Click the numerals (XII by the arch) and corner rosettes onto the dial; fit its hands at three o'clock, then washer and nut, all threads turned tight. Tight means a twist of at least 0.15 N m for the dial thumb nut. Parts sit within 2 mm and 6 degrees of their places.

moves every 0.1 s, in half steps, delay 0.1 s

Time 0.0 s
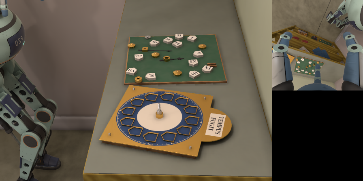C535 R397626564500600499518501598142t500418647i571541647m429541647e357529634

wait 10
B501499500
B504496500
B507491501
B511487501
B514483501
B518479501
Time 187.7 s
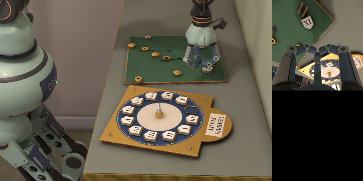C535 R542675535500600500514500401008t500488632i510506633m489506633e468568546

R516508530502462501500
R515508528502462501500
R514508525501460498500
R513508522501462498500
R513506522500462500500
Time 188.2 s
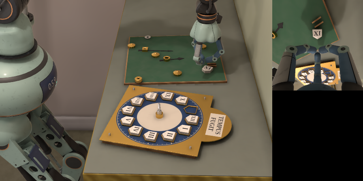C535 R547677544500600500552500414008t500488632i510506633m489506633e472572551

R510506519500462500500
R509508516500460500500
R507508514500462500500
R506506511500462500500
R507506509503462499500
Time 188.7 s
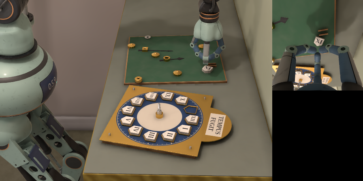C535 R549679549500600499579500438008t500488632i510506633m489506633e473575553

R503506508503464499500
R502504505500472500500
R501502503500482500500
R502502501500492500500
hold
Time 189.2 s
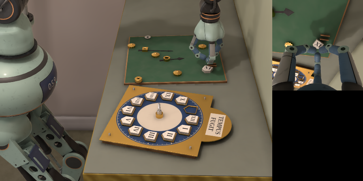C535 R550680550500600500592500461008t500488632i510506633m489506633e474576553

hold
hold
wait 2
R498512499
R498524499
R501528498
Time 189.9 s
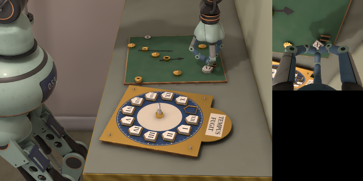C535 R550682550500600500592500461008t500488632i510506633m489506633e475577553

R501526498
R501520498
R500514500
R500510500
R500508500
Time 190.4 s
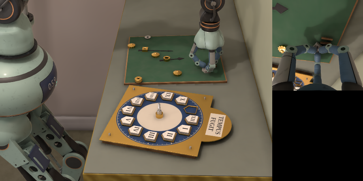C535 R550687550500600500592500461008t500488632i510506633m489506633e476580553

R500504496
R499504493
R499504487
R499504482
R497504481m500501501
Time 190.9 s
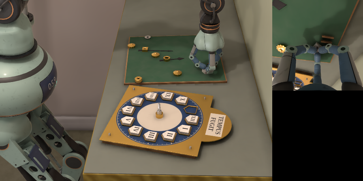C535 R550688547500600500592500461007t500488632i510506632m490505632e476580552

R497502481
R499502487
R500502489t500500501m499501501
R500498494i501501501
R499492497t500493501i506504501m493505501
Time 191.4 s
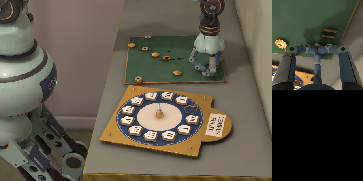C535 R550688544500600500592500461007t500488632i510506632m490506632e476580550

R500484500t500482501i515509500m485509500
R500480500t500486501i512507500m488507500
R500482500t500492500
R500484500t500499499m497501500
R500484500m499500500
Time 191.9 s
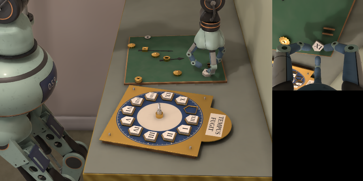C535 R549683544500600500592500461038t500473633i523514633m477514633e475578550

R500486500
R500492500
R500496500
hold
hold
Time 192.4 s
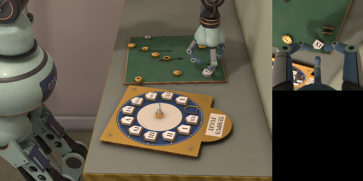C535 R549681544500600500592500461038t500473633i524514633m477514633e474576550

R500500500
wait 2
R502508501
R502518501500498500500
R499524502500494500500
R499526502500494500500
R500526500500494500500
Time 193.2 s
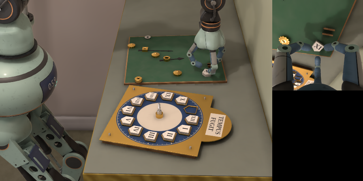C535 R550685544500600500593500464038t500473633i524514633m477514633e475579550

R502522501
R502516501500498500500
R500510500500498500500
hold
hold
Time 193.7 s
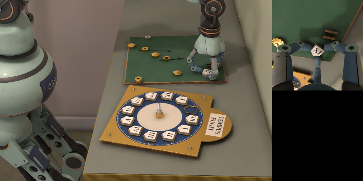C535 R550689544500600500594500466038t500473633i524514633m477514633e477581550

Rt500505500i495497500m504497500
hold
Rt500505500i495497500m505497500
Rt500503500i495497500m505497500
Rt500499499i497498498m503499498
Rt500502497i493496495m506497495
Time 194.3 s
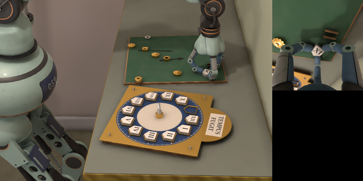C535 R550689544500600500594500466029t500477633i519511634m481511634e476581550

Rt500506496i490494493m510495493
Rt500507496i489495493m510495494
hold
R500496500
R500492500
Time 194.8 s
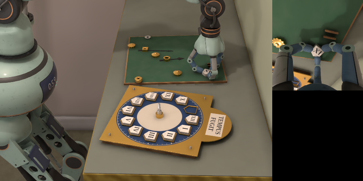C535 R550689544500600500594500466027t500478632i519510633m481510632e476581550

R500488500
R500484500
R502482501
R502482501
R500486500
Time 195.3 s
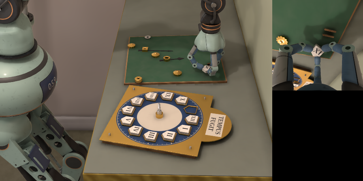C535 R550685545500600500594500466027t500478632i519510633m481510632e475579550

R500490500
hold
R500498500
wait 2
R497498497500506500500
R497496492500514500500
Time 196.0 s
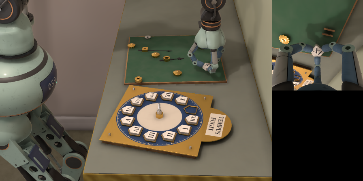C535 R550683545500600500594500466027t500478632i519510633m481510632e475578550

R494494483500526500500
R491492475500534500500
R487490467500538500500
R484492459500538500500t500506497m509494494
R480492447500540500500
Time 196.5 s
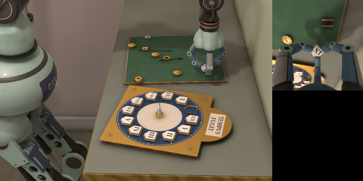C535 R547681538500600500581500441027t500478632i519510633m481510632e473575546

R479492440500540500500
R476492432499538502500
R473496427497538501500
R472498424498540499500
R472498426500538500500
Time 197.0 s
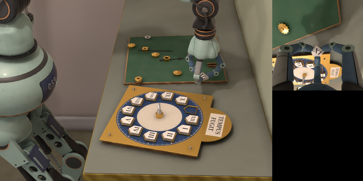C535 R541680520500600500554500416027t500478632i519510632m481510632e469572538

R473500427499538502500
R474504431499540502500i488496492
R477506439500538500500
R479506444498538499500
R483506452498540499500
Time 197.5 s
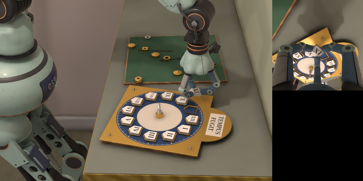C535 R534681502500600500520500402027t500478632i518510632m480510632e466572529

R485508462500538500500
R490508472499534502500
R493508480497530501500
R496506488498520499500
R498506495500508500500
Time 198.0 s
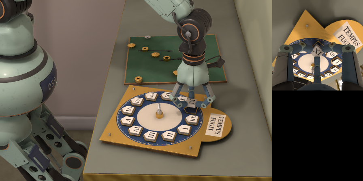C535 R531683493500600500488500401027t500478632i518510632m480510632e466573525

R500506500
R500504500500500500500
hold
R500500500
hold
Ri490495494m511494494
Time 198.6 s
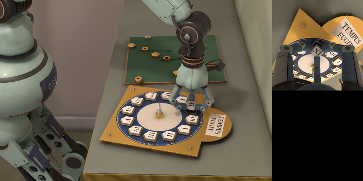C535 R531684493500600500486500401027t500478632i518510632m480510632e466574525

hold
hold
R499504502500498500500
R502506501500494500500
R502508501500494500500
